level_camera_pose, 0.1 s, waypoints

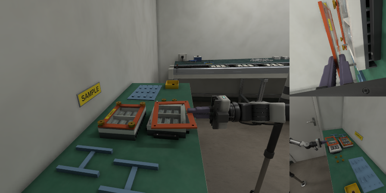R 151 266 494, -99 2 12, 2 100 1, 8. Base. Camera 346, -2 36 93, 100 6 0
R538566374401502512502600501008 B500500500

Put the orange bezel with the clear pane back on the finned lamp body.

R536566385402501520501600500000
